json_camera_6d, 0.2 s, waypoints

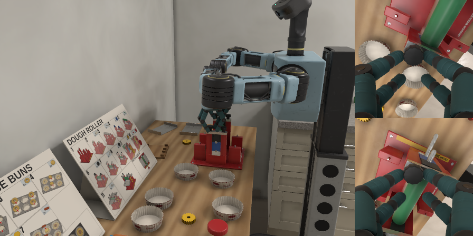R 186 -15 1390, 2 95 32, 99 -7 14, 23, tips 18 -20 131, 19 19 131, -19 20 131, -19 -19 131. L 141 39 1232, 2 95 31, 99 -7 14, 23, tips 19 19 132, 19 -20 132, -19 -19 131, -19 18 131. Base. Camera 612, -2 -95 -32
{"right": {"position": [0.186, -0.015, 1.390], "rotation": [-0.151, -0.316, 0.937, 0.988, -0.068, 0.136], "gripper": 0.023, "thumb": [0.018, -0.020, 0.131], "index": [0.019, 0.019, 0.131], "middle": [-0.019, 0.020, 0.131], "ring": [-0.019, -0.019, 0.131]}, "left": {"position": [0.141, 0.039, 1.232], "rotation": [-0.151, -0.304, 0.941, 0.988, -0.068, 0.137], "gripper": 0.023, "thumb": [0.019, 0.019, 0.132], "index": [0.019, -0.020, 0.132], "middle": [-0.019, -0.019, 0.131], "ring": [-0.019, 0.018, 0.131]}, "base": [0.000, 0.000, 0.000]}

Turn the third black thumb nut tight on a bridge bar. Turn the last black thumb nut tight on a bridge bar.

{"right": {"position": [0.181, -0.014, 1.390], "rotation": [0.091, -0.313, 0.945, 0.996, 0.008, -0.093], "gripper": 0.004, "thumb": [0.018, -0.004, 0.125], "index": [0.019, -0.006, 0.120], "middle": [-0.019, -0.003, 0.121], "ring": [-0.019, 0.005, 0.121]}, "left": {"position": [0.135, 0.040, 1.234], "rotation": [0.094, -0.319, 0.943, 0.995, 0.007, -0.097], "gripper": 0.006, "thumb": [0.019, 0.016, 0.131], "index": [0.019, -0.017, 0.131], "middle": [-0.019, -0.017, 0.131], "ring": [-0.019, 0.017, 0.131]}, "base": [0.000, 0.000, 0.001]}
